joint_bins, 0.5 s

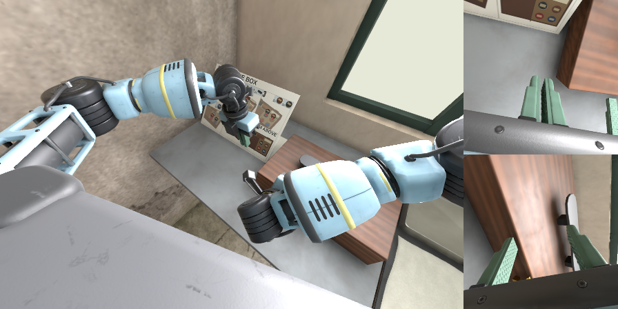R joints 116 -1 -124 115 -137 104 55, 456 -46 117, 79 -30 -53, 50 -19 85, 66. L joints 103 34 -84 94 -97 78 38, 545 121 156, 13 -21 -97, -38 -91 15, 4. Torso joints 452. Base. Head 20 50. Camera 158 27 562, 60 22 -77, 34 -94 0

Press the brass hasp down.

143 136 145 149 164 111 130 61 124 87 127 127 118 118 167 0 127 128 128 128 128 128
